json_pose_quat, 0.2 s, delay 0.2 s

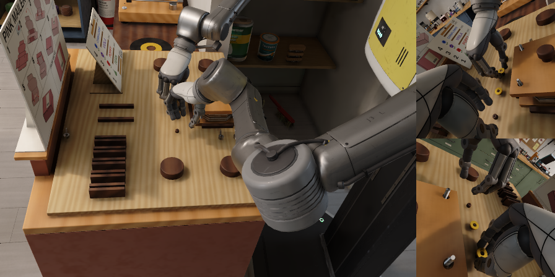R 583 -195 38, 2 3 -100, 48 88 4, 13, tips 16 35 134, 25 65 136, 7 63 135, -11 59 131. L 547 -63 80, 3 -3 -100, -66 75 -4, 31, tips 15 -27 134, 25 -74 135, 7 -74 135, -11 -75 131. Base. Camera 581 695 735, -10 -72 -69, -99 3 11
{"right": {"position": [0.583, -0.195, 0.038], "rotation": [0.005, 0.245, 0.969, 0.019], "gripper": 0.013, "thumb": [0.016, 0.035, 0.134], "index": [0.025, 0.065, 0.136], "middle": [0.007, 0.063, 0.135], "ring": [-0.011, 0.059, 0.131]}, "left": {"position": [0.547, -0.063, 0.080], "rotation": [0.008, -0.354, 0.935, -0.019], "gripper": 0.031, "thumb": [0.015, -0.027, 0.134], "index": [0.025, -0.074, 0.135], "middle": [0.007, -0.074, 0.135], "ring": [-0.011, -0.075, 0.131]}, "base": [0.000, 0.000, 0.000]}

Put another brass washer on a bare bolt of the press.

{"right": {"position": [0.537, -0.205, 0.108], "rotation": [0.005, 0.245, 0.969, 0.020], "gripper": 0.000, "thumb": [0.017, 0.043, 0.132], "index": [0.024, 0.061, 0.134], "middle": [0.006, 0.061, 0.135]}, "left": {"position": [0.546, -0.063, 0.080], "thumb": [0.015, -0.028, 0.134], "middle": [0.006, -0.074, 0.135], "ring": [-0.011, -0.074, 0.131]}}
